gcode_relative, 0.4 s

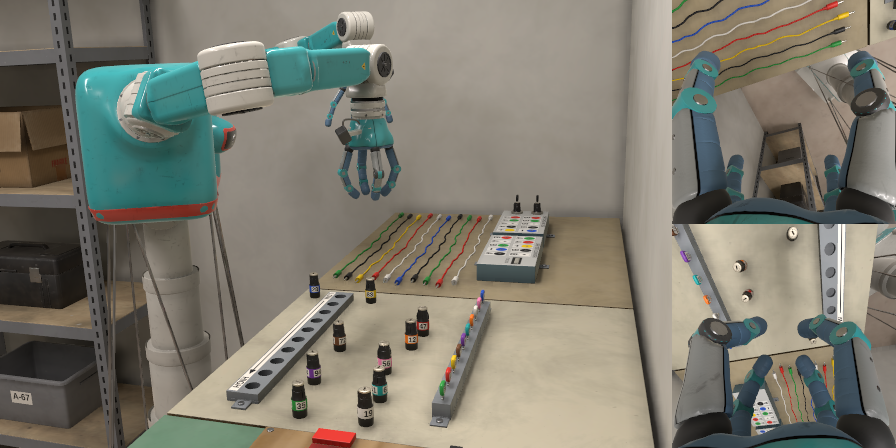R 396 -365 263, -1 0 -100, -12 99 0, 41, tips 0 -29 123, 25 0 123, 0 25 123, -25 0 123. L 459 108 341, 0 0 -100, 0 -100 0, 126, tips 0 73 123, 73 0 123, 0 -73 123, -73 0 123. Base. Camera 185 -1582 498, 12 97 -23, 99 -13 -5

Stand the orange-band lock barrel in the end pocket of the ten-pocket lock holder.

T1 G91 G1 X15.2 Y-35.8 Z-46.8 A-0.3 B0.0 C2.1 S31.4
T1 M100 (thumb) 0.0 3.7 -0.4
T1 M100 (index) 1.4 0.0 0.3
T1 M100 (middle) 0.0 1.4 0.3
T1 M100 (ring) -1.4 0.0 0.4
